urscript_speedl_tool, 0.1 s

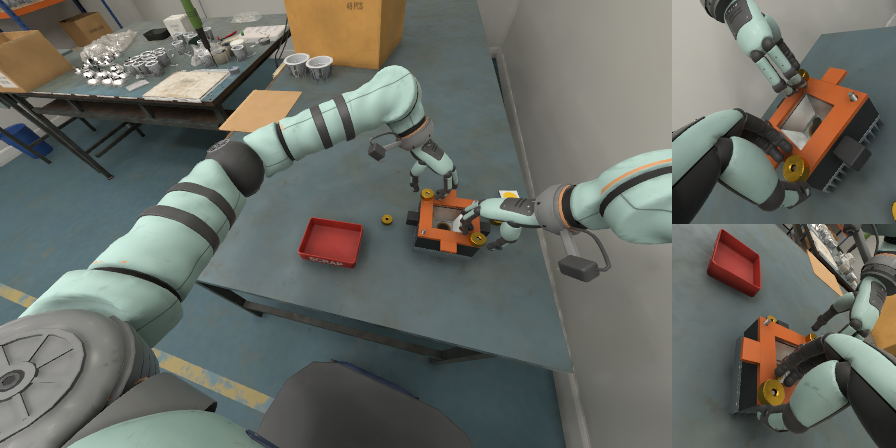R 222 376 207, 1 100 -1, -64 1 77, 34, tips 13 17 104, 18 63 105, 3 62 105. L 155 374 324, -1 100 0, -89 -1 45, 34, tips 12 -17 104, 18 -64 105, 3 -63 104. Base. Camera 465, -9 82 56, 99 11 0

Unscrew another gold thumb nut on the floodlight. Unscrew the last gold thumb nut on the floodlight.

speedl(in_tool([0.000, 0.000, 0.000, -0.05, 0.02, 1.45]), a=5) # right
rq_move(147) # right
set_thumb([-0.002, 0.026, 0.000]) # right
set_index([-0.010, -0.018, 0.000]) # right
set_middle([0.000, -0.018, -0.004]) # right
speedl(in_tool([0.000, -0.001, 0.003, 0.02, -0.05, 1.45]), a=5) # left
rq_move(143) # left
set_thumb([0.010, -0.022, 0.010]) # left
set_index([0.000, 0.000, 0.000]) # left
set_middle([0.010, -0.006, 0.010]) # left
set_base([0.000, 0.000, 0.00])
